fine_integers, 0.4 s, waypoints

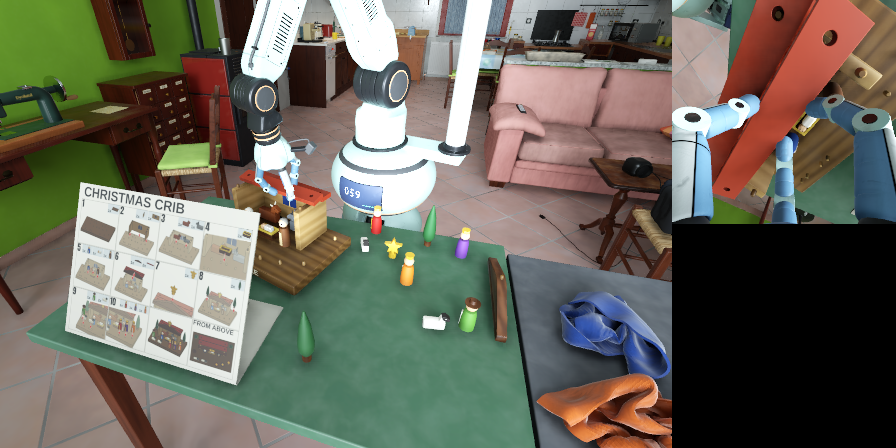R 308 -96 164, -27 0 -96, 96 -2 -27, 46, tips 0 -34 147, 26 16 145, -26 15 146. Base. Camera 899 433 559, -71 -45 -54, -54 84 0
30844,-9582,16366,-21004,-20495,2882,4617,0,-3356,14680,2558,1567,14539,-2553,1516,14558,0,0,0

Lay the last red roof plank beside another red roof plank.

30806,-9574,16030,-21009,-20488,2891,3095,0,-2769,14480,2655,1254,14432,-2552,1101,14451,-19,12,-2
